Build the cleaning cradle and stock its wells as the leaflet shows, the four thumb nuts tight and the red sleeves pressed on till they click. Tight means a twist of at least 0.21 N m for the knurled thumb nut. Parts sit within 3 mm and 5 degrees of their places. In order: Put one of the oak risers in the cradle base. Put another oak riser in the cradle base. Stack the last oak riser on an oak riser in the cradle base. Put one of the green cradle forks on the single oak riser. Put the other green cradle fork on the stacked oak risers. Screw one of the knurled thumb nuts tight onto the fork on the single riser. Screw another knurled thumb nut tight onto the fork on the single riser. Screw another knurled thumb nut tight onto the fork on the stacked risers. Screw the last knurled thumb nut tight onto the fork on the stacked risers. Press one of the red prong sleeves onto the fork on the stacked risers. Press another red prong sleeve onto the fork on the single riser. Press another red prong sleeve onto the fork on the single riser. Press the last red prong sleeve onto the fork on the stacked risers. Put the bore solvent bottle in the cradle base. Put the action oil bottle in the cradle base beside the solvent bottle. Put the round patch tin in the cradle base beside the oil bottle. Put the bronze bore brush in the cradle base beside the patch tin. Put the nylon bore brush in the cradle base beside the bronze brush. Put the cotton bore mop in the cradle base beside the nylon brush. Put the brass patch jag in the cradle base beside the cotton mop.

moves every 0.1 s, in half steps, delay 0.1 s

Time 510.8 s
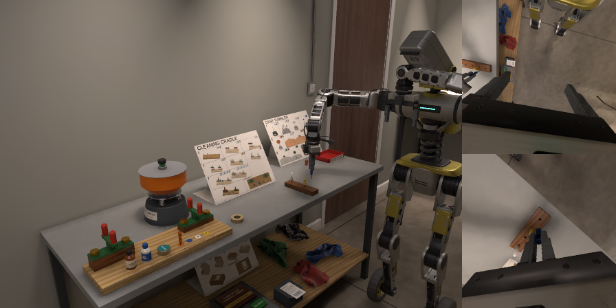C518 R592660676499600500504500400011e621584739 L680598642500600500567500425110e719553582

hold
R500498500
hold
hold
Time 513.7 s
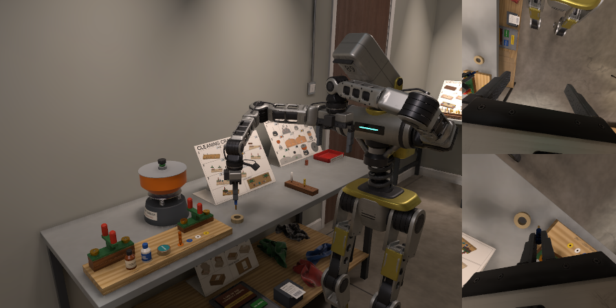C518 R493660588499600500503500400011e522584651 L581598554500600500567500426110e621553494

B562500500
B559500499
B555500500
B551500500
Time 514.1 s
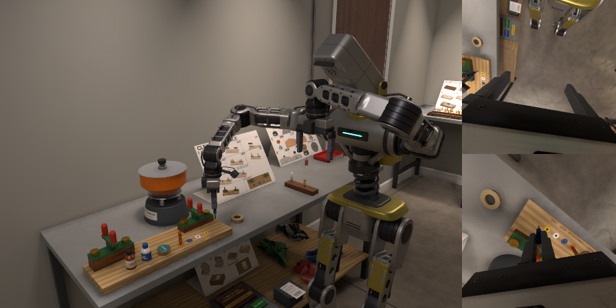C518 R476660572499600500503500400011e507584637 L564598538500600500567500426110e606553481

B546500500
B541500500
B535500500
B529500500
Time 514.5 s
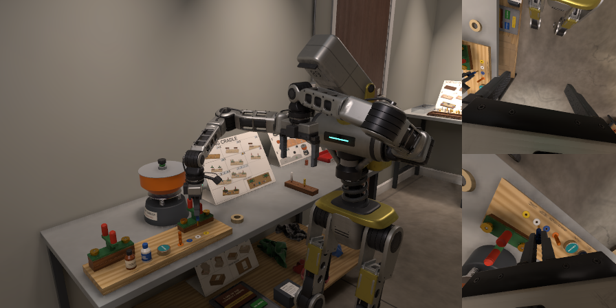C518 R461660559499600500503500400011e492584624 L549598525500600500567500426110e590553467

B524500500
B518500500
B512500500
B506500500
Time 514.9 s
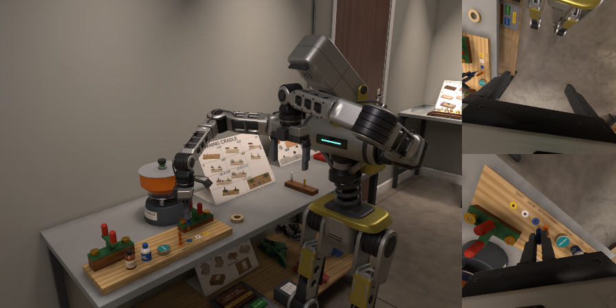C518 R454660553499600500503500400011e483584616 L542598519500600500567500426110e582553460

hold
hold
hold
hold
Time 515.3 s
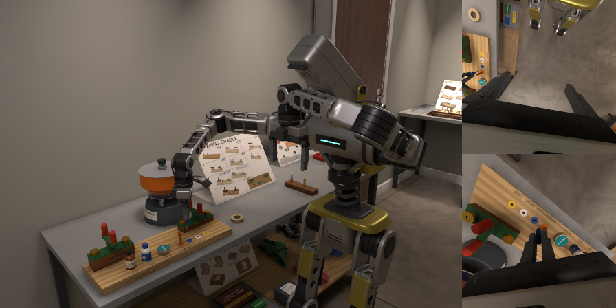C518 R454660552499600500503500400011e482584615 L541598519500600500567500426110e581553459

R501504508500506500500
R502512516500510500500
R502526516500510498500
R500536512500508498500
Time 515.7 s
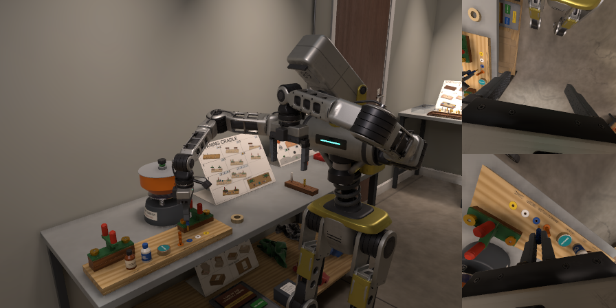C518 R454662554499600500498500400011e483584617 L541598518500600500567500426110e581553459

R499532508502506500500
R500522502
R502512500
R500504500
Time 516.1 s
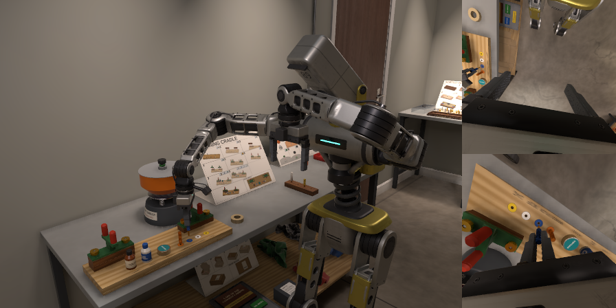C518 R454668555500600500495500400011e483587616 L541598518500600500567500426110e581553459

hold
hold
R500512500498500500500
R500522500
R500524502
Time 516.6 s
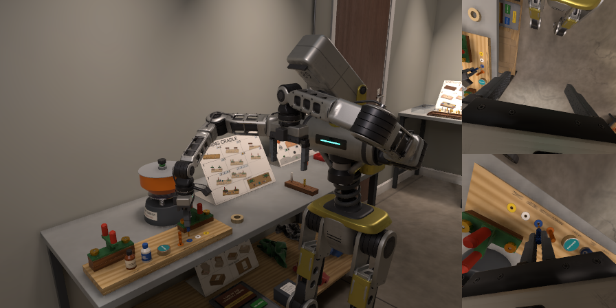C518 R454669555500600500495500400011e483587616 L541598518500600500567500426110e581553459

R500520500
R502516500
R502510500
R500504500
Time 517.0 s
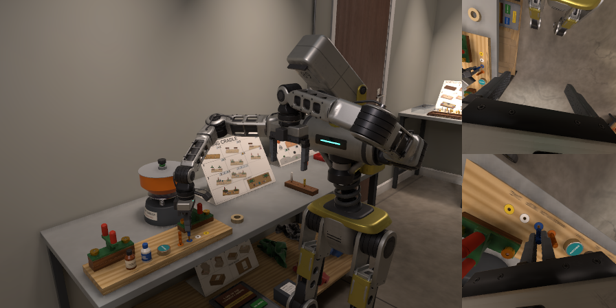C518 R454674556500600500495500400011e482588615 L541598518500600500567500426110e581553459

hold
hold
R500508500
R500516500
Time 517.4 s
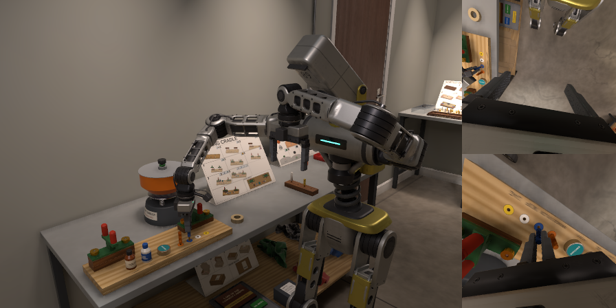C518 R454674556500600500495499400011e482589615 L541598518500600500567500426110e581553459

R500516500
R500512500
hold
hold
